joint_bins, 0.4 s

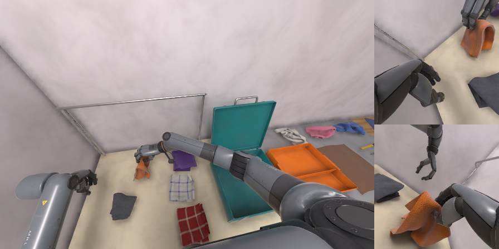R joints 44 15 -57 68 112 -37 -76, 521 174 115, 1 53 -85, 3 85 53, 7, tips 18 40 121, 25 64 125, 6 63 124, -14 58 121. L joints -18 26 7 122 27 -79 3, 407 393 141, -20 0 -98, -98 -1 20, 30, tips 17 -24 123, 26 -70 125, 6 -70 124, -15 -70 121. Torso joints 800. Base. Head -10 45. Camera 130 -14 757, 70 -12 -71, -17 -98 0

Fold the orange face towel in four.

126 128 131 126 129 125 123 1 128 128 128 128 128 128 128 128 128 128 128 128 128 128 128 128 128 128 128 79 128 128 128 128 128 128 128 128 128 128 128 128 128 128 128 128 128 128
